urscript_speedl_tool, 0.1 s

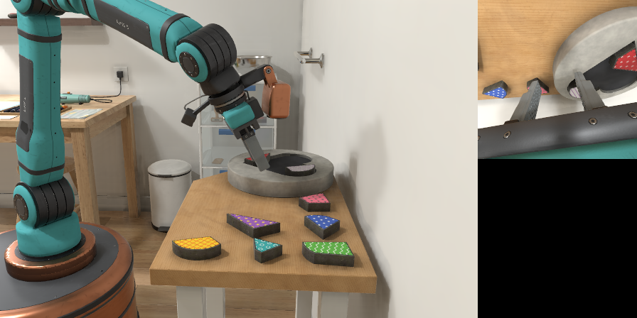R 37 246 793, 42 90 10, -19 -2 98, 52. Camera 329, 0 30 96, 100 0 0

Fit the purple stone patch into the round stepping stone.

speedl(in_tool([0.016, -0.266, 0.022, 0.26, 0.73, 1.04]), a=5)
rq_move(134)
